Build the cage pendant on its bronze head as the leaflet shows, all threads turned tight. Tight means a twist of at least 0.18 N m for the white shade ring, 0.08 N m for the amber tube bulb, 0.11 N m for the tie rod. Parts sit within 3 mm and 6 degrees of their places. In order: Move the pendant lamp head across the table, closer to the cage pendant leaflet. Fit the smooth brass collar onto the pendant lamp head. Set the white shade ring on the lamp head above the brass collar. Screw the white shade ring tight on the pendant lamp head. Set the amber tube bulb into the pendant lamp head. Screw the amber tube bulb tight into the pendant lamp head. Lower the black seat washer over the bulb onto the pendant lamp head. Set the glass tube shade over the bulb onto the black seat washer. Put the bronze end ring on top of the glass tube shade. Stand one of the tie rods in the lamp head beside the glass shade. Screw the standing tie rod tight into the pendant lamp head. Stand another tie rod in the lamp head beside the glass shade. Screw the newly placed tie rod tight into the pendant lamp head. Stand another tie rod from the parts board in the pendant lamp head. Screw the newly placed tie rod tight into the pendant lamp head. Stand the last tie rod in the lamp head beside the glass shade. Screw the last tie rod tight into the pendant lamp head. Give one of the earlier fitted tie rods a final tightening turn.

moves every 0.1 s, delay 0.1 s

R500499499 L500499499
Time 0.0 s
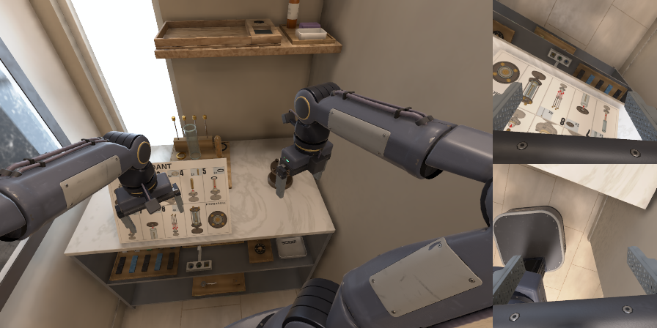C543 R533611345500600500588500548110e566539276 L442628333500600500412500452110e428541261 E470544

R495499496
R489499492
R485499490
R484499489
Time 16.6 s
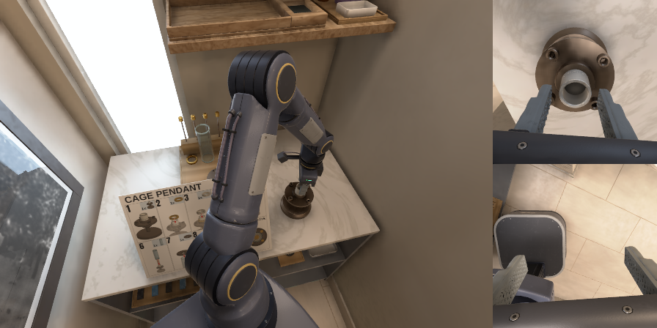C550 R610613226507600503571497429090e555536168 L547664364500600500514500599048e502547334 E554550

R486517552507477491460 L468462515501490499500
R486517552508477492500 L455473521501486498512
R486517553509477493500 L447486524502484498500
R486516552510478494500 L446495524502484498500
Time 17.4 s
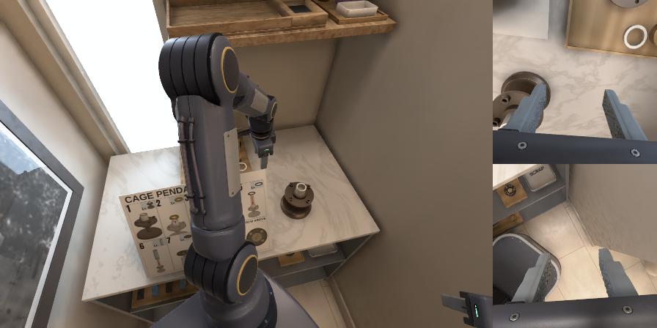C550 R599628272512593536599492488050e566532190 L506651384505600506470495595060e481541327 E554550

R484514549512478500500 L446499525502483498500
R484514549512478502500 L445499525502483498500
R484514548511478503500 L444499525502483497500
R483514547510479504500 L445499524502484497500
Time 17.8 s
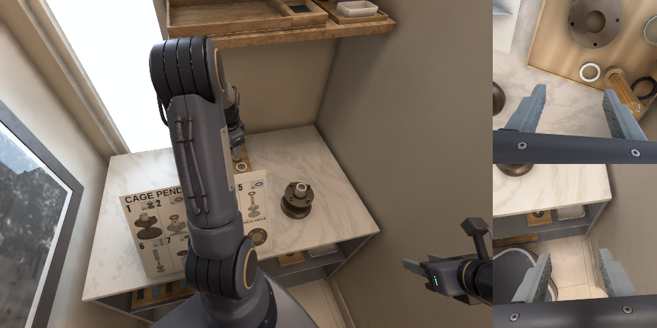C550 R593634291498587550599493516050e574534201 L486651395506599510449495586060e478542329 E554550

R483514546510479505500 L445499524502484497500
R483515545509479506500 L446499524502483497500
R483517544508479507500 L445499525502483497500
R482521542507481507500 L445502525502484496500
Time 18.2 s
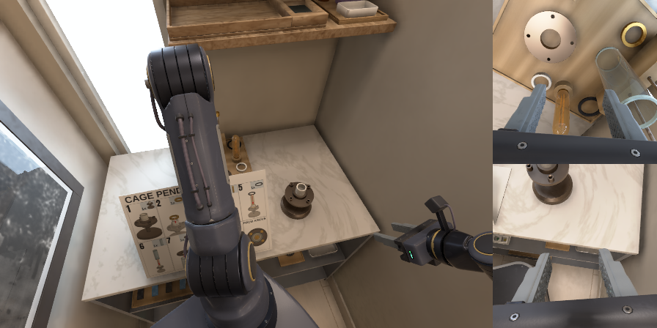C550 R586641312475579556589497545050e593545214 L462651406508599514429496570060e473547335 E554550

R481527539506484506500 L447508524501484496500
R480534535505487505500 L452521522501485497500
R480539530503491504500 L465536518502489498500
R481544526502495502500 L478548511502493499500
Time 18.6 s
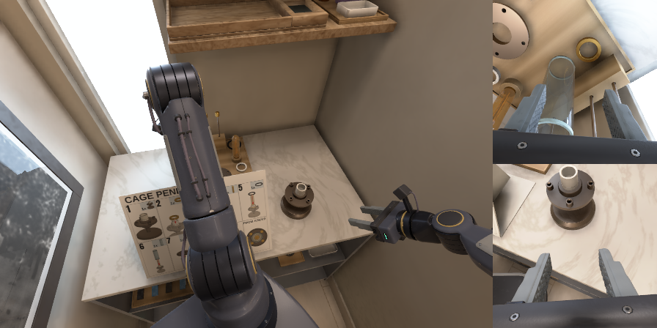C550 R577656330455572553576500565050e608570234 L439661418510598518414500551060e464563347 E554550

R480549523 L491556506
R481548520 L499550503500499500500
R482549519 L501539500
R484543516 L501524499
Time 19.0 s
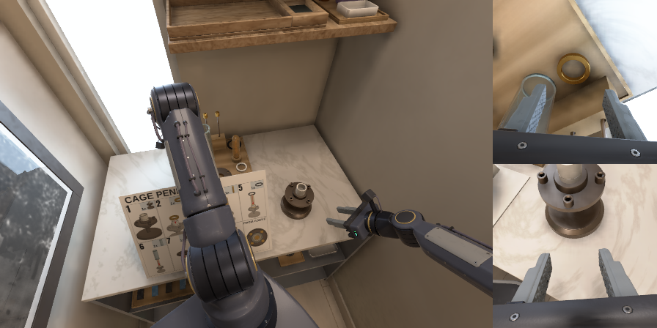C550 R569678340453571553575500566050e609588248 L436682420510598518412501548060e460577355 E554550

R488533512 L501510499
R493519507
R497508502e496507507
Re497499503
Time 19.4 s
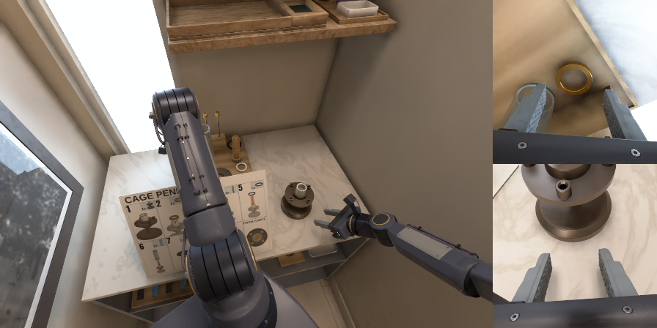C550 R565688344453571553575500566050e607596253 L437685420510598518412500548060e460579355 E554550

hold
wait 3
R500499498
R501499498
hold
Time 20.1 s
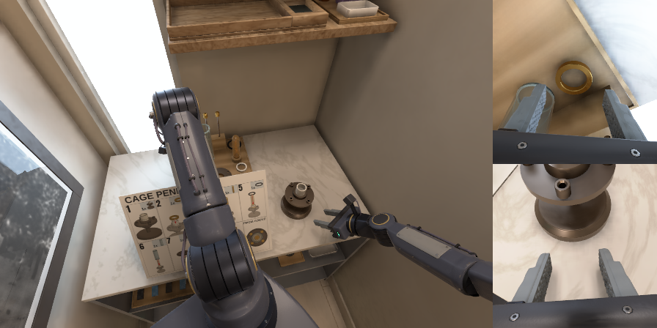C550 R565688344454571553575500566050e607596254 L437685420510598518412500548060e460579355 E554550

hold
hold
R500499498 L501506501
L502515503501500500500
